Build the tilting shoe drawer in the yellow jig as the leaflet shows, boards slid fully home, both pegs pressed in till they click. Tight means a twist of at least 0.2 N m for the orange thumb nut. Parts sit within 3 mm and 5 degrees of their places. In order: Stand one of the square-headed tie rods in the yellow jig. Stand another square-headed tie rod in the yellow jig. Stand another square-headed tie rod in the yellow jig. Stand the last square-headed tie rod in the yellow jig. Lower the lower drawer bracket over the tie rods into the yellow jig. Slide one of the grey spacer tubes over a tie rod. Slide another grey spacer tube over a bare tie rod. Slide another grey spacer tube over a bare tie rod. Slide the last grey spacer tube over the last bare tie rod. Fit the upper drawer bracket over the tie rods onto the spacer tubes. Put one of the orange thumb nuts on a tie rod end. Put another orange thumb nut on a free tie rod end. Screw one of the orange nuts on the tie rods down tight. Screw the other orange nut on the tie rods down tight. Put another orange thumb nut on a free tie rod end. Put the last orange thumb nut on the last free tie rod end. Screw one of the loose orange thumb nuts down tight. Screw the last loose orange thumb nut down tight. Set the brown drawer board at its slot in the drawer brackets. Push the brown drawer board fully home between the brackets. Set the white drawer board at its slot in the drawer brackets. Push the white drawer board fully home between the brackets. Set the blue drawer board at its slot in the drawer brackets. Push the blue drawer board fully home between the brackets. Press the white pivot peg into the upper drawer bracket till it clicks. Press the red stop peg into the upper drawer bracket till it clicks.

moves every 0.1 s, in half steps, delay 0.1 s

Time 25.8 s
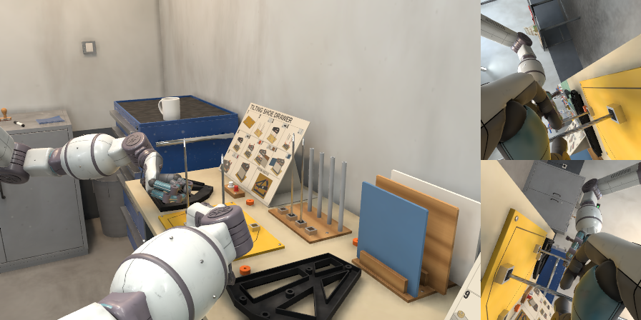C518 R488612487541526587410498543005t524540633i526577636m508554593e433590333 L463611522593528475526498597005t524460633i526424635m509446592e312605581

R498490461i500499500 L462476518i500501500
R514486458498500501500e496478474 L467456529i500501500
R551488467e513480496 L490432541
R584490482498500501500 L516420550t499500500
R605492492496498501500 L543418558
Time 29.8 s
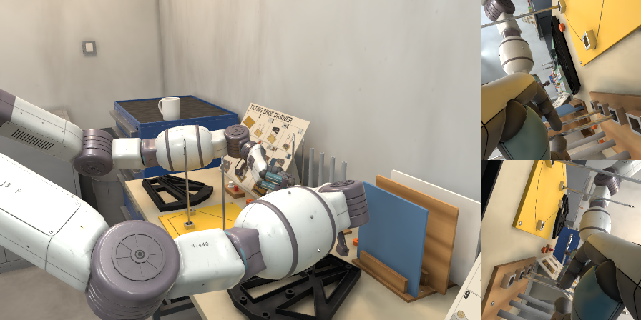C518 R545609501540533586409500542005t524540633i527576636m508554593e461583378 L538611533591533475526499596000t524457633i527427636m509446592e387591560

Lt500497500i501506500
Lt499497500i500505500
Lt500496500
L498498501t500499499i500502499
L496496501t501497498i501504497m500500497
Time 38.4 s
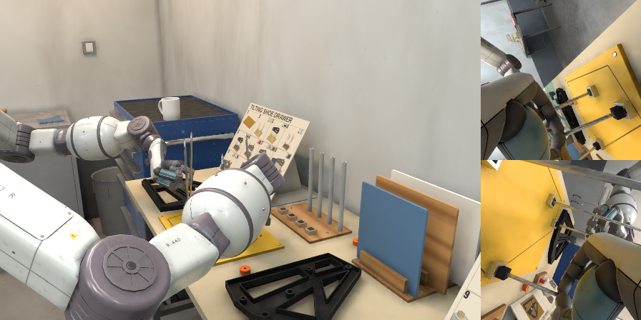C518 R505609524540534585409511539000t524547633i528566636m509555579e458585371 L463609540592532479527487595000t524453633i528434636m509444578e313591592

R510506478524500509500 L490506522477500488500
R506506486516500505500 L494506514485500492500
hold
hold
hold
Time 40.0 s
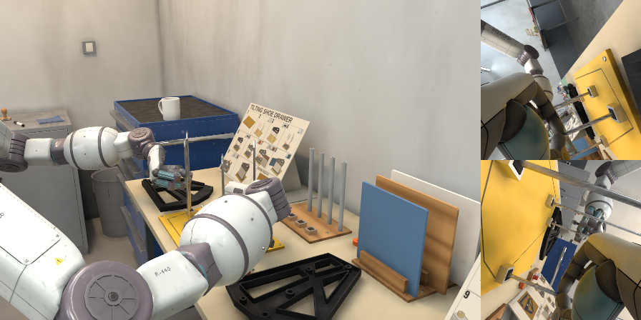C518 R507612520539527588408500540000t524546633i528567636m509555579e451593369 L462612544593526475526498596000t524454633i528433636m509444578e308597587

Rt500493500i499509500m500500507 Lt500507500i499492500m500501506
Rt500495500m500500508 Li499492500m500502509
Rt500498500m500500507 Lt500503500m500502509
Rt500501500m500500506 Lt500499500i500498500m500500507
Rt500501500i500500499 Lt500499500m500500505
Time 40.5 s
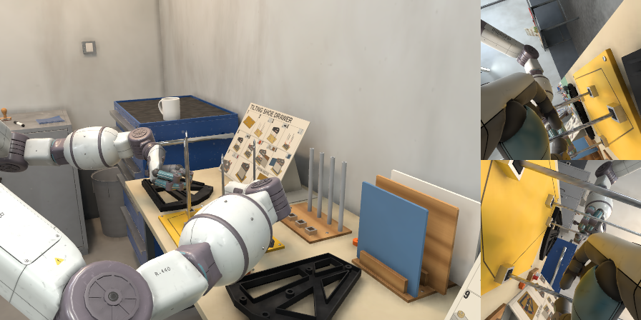C518 R507612520539527588408500540006t524539633i527577636m509554590e451593369 L462612544593525475526498596005t524461633i526424636m509446588e308597587

R501498497t500500499i500500499m500500502 L498500501t500500499i500499500
R504494486t500499500i500501500 L484496503t500501500
R510488472 L469490510
R519484452499502503500 L461474514497496503500m500500501
R527476439499504504500e497480457 L464456518493490504500e454462521
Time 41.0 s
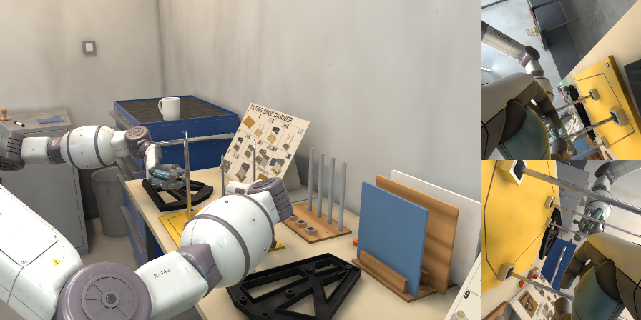C518 R509610517539527588408500540006t524539633i527577636m509554593e451593367 L458610546593526475526498596006t524461633i526423636m509446592e305596588

R537456436500514513500e502468447 L479428519488482508500e461452529
R541434443498522520500 L496406520485476511500e475444533
R541420451497528524500 L506392519481474512500e484440536
R540416454498530526500 L508386520481472512500e487430540
R534422456496530528500 L507390523481470512500e490422541
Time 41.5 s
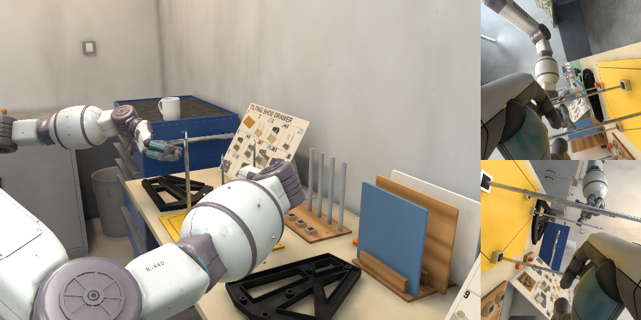C518 R517598503547534582415491552006t524539633i527577636m509554593e452584355 L455592550594531487510510599006t524461633i526422636m509446593e297584595

R527426454496530526500 L507390523481470512500e490412543
R519434454498530526500 L507400521479470513500e492406540
R510446453498530526500 L507410521479470513500e493402538
R501454456498530526500 L505428522479470513500e491402532
R491464457498530526500 L502442520481470512500e491408526
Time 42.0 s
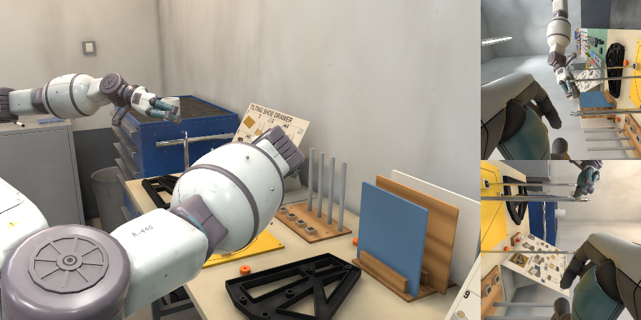C518 R524581490557550565439474575006t524539633i527577636m509554593e455567341 L456565558591542507480528594006t524461633i526422636m509446593e295561606

R484472461498528526500 L500458519481472512500e491426518
R480478462497526524500 L497470518483474512500e493452511
R480482464497526524500 L497486516481474512500e494490502
R480482464497528524500e487450464 L497496516481472512500e497518497
R480480462496528526500 L497504518479470513500e500534492
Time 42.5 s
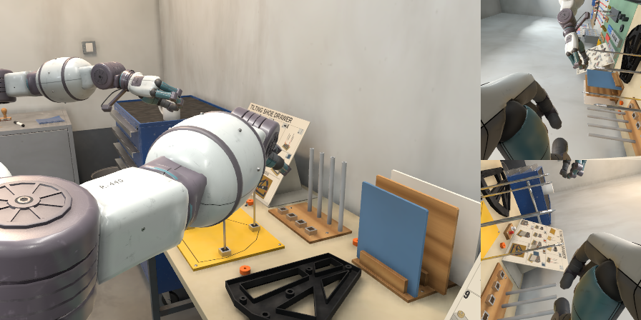C518 R521575480559564549465466587006t524539633i527577636m509554593e454548329 L455557562582553519456539581006t524461633i526422636m509446593e293546610

R478482463496530528500 L495514518479470513500
R484482467497526524500 L497514518483474512500
R490492482 L499510509492484507500
hold
hold
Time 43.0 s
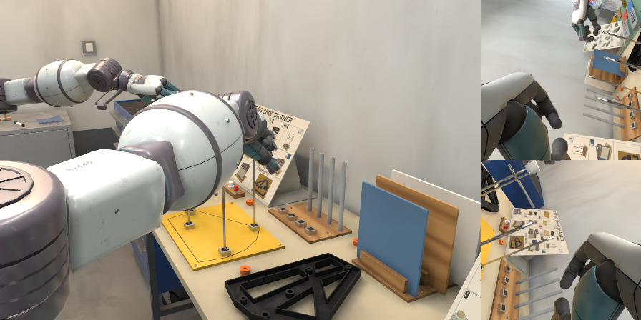C518 R516572472556575536488464593006t524539633i527577636m509554593e450542323 L454560566573563526438544565006t524461633i526422636m509446593e294554608

hold
hold
R491492486499512511500 L498508507491488505500
R485484471498524521500 L496514514485476511500
R480480462498532526500 L495520518479470513500
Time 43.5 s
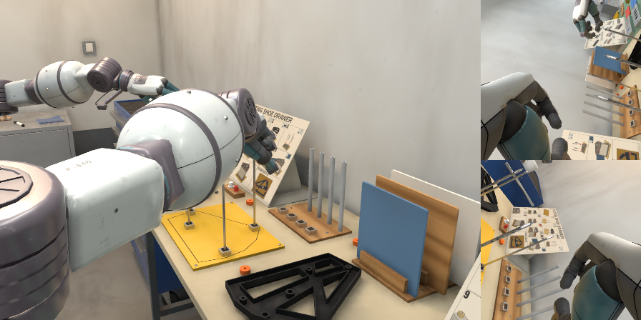C518 R516572471554576535491464593006t524539633i527577636m509554593e450542322 L454560567572564527436545563006t524461633i526422636m509446593e294555607

R481480460496532528500 L495516518479468513500
R482482462496530528500 L495520518479468515500
R482480462496530526500 L497518518481468514500
R482482462496530526500 L497518518481468514500
R481480460496530526500 L497518518479468515500
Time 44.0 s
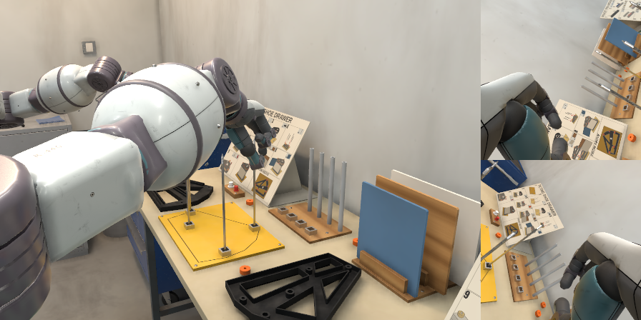C518 R510567460541590518527470591006t524539633i527577636m509554593e447540319 L452566572554578531417545532006t524461633i526422636m509446593e299565605

R483482459496530526500 L497518518479468515500
R481484460496532528500 L497518518481470514500
R481482460496532528500 L498518520481470514500
R481480458496530526500 L496518520479468515500
R482482457494528527500 L496520520480468517500
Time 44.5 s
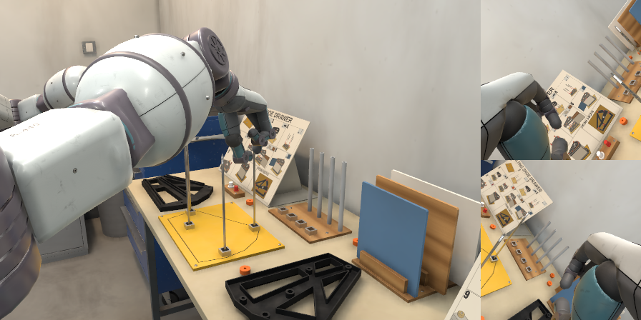C518 R505563449522597506556482581006t524539633i527577636m509554593e446536316 L451571577536589528407537501006t524461633i526422636m509446593e306573602

R482482457496528526500 L496518520482470516500
R486484462496526522500 L498520521481470514500
R488486468497520518500 L498520521479468515500
R490490476496514514500 L496522522479468515500
R493494483497510511500 L495522523481470514500
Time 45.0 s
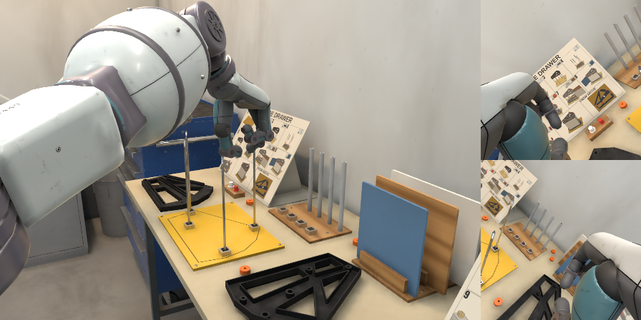C518 R501559439504600501574497567006t524539633i527577636m509554593e445532314 L449577582518597518407522470006t524461633i526422636m509446593e315577601

R495498491e499490498 L495522525481470514500
R497498497499502503500 L496522522481472514500
R500498500 L496520520485476513500
L497514518488480510500
L498512513492484507500
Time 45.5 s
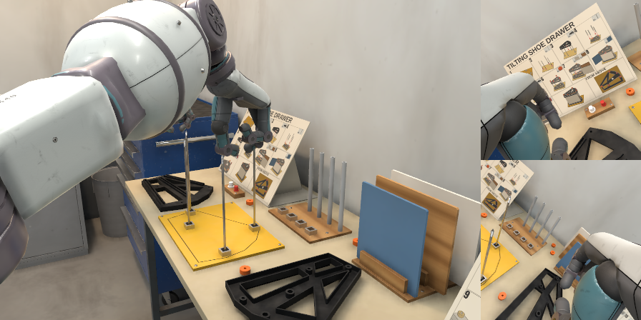C518 R500558437500600499577501564006t524539633i527577636m509554593e444531314 L447582586505600505415507448006t524461633i526422636m509446593e323580599

L497508509494488506500
L497504505
hold
hold
Rt500499501i499502502m500500501
Rt500491510i499512512m499501514
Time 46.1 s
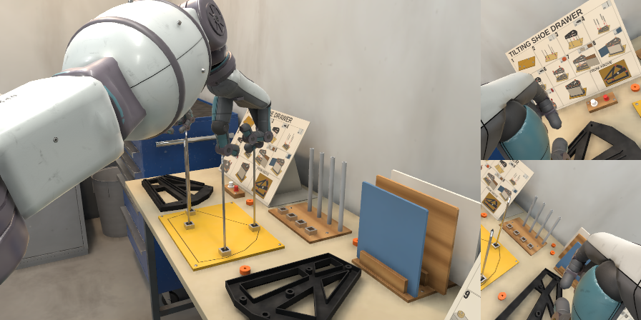C518 R500558437500600499577501564006t524539633i527577636m509554593e445531314 L447584588501600501420501441006t524461633i526422636m509446593e325581598

Rt500475519i500532519m498518542
Rt501461518i503543514m499545555
Rt499461509i507536505m501571543
Rt498473500i507519499m502551518
Rt497486497i505507499m502531502
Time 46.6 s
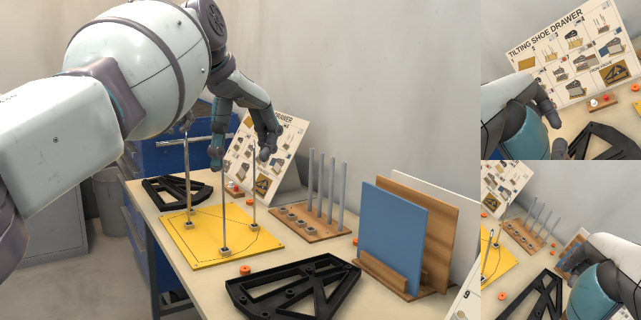C518 R500558437500600499577501564102t524496654i530626654m508611655e445531314 L447584588501600501419501441006t524461633i526422636m509446593e325581598

Rm501512499
hold
hold
Lt500503504i499496506m499500504
Lt500516515i500481516m498496523
Lt501532520i502462519m498471550
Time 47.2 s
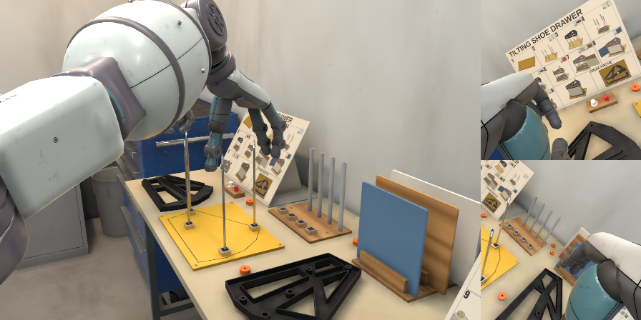C518 R500558437500600499577501564119t522486652i534630654m509630654e445531314 L447584588501600501419501441006t524461634i526422636m509446593e325581598

Lt499543514i508456510m499443552
Lt499535504i504472501m502431534
Lt497520498i505487498m502458511
Lt498508498m502477501
hold
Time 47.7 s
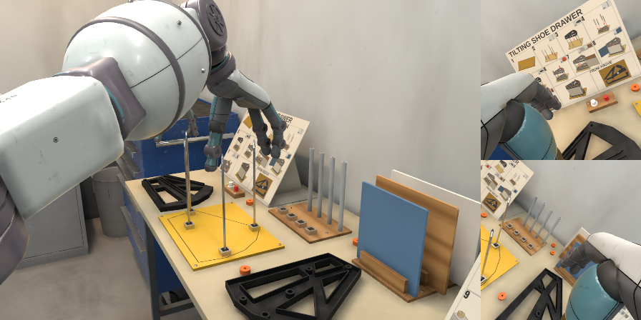C518 R500558437500600499577501564119t522486651i534630654m509630654e445531314 L447584588501600501419501441115t523511653i531372654m508378655e325581598

hold
Rt500508502i500498501m500497501 L500516500t500498501i500502501m500502500
R500502500t500512502i500495501m500494501 L500534500t500494501i500505500m500507500
Rt500514501i500492500m500491500 L500554500t500491501i500509500m500510500
Rt500512500i500491500m500490500 L501566502t500489501i501509500m500511500
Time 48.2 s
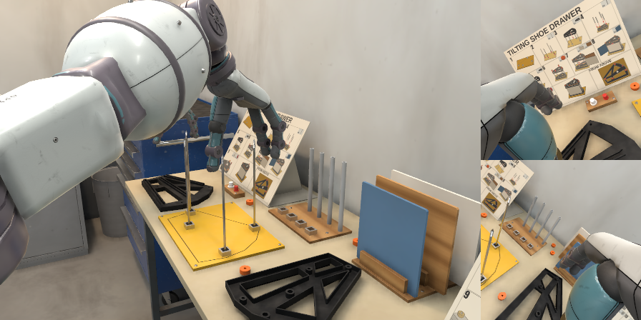C518 R500559437500600499577501564114t522493653i533627655m509627655e445531314 L447587588501600501419501441117t522511653i533375655m509374655e324582598

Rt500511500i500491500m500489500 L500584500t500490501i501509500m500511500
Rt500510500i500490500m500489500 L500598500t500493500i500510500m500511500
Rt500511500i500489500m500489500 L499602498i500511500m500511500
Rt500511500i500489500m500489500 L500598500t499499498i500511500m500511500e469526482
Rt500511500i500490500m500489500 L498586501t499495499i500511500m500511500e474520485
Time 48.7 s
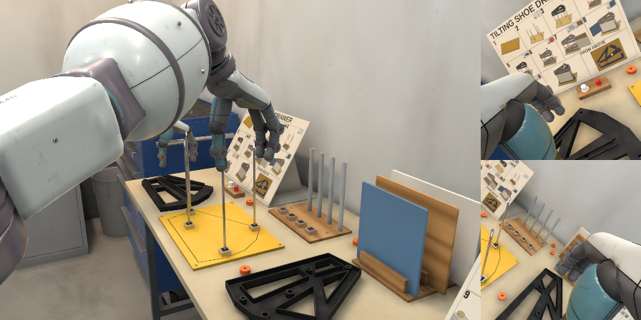C518 R500559437500600499577501564078t522511653i533610655m509610655e444531314 L447608588500600501419501441086t522497654i534391655m509392654e317589594

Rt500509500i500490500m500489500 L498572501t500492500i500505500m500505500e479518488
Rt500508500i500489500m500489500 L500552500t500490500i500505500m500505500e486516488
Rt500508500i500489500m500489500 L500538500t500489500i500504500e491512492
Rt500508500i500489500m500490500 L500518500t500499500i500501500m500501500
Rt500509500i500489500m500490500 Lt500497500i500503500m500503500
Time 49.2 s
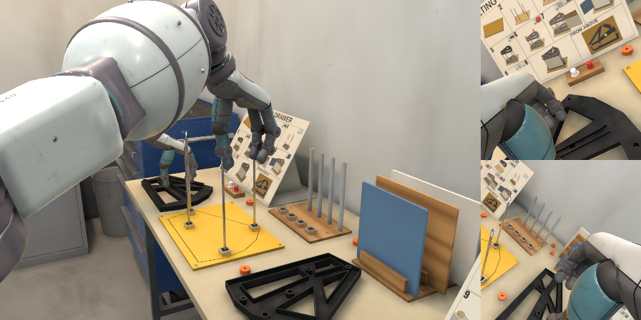C518 R500558437500600499577500564047t522526653i533593655m509592655e444530314 L447624588501600501419501441064t521487653i534402655m509403655e313593591

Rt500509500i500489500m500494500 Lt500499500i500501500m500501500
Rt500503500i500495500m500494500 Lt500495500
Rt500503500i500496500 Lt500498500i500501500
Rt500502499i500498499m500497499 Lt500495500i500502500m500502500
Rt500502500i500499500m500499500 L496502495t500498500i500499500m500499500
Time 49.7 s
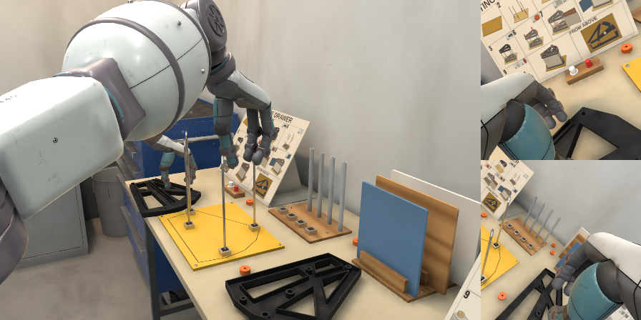C518 R500559437500600499577501564025t522535653i533580655m509581655e444531314 L447625588501600501419501441058t521483653i534404655m509404655e312593591

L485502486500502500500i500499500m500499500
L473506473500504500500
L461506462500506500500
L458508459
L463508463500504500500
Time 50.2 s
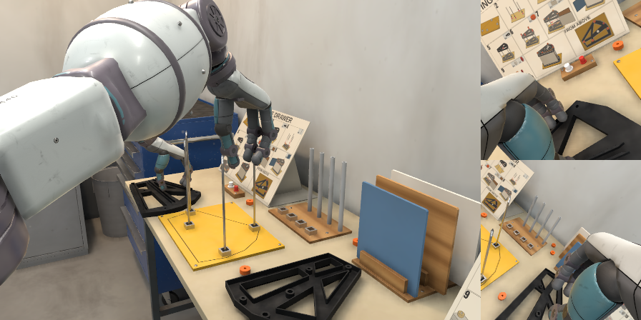C518 R500559437500600499577501564023t522537653i533579655m509580655e444531314 L442626583501600501418501443056t521481653i534404655m509404655e308593591

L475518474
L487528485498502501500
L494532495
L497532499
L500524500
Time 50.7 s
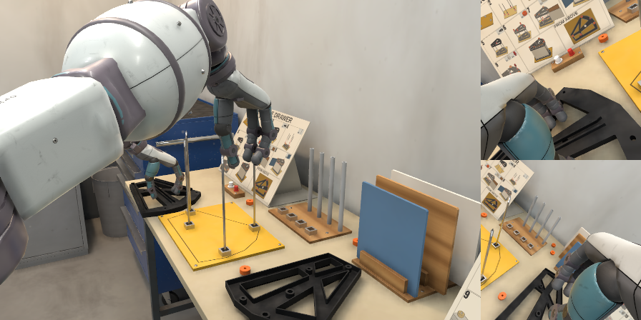C518 R500559437500600499577501564023t522537653i533579655m509580655e444531314 L436631577501600500417501445056t521481653i534404655m509404655e302594589

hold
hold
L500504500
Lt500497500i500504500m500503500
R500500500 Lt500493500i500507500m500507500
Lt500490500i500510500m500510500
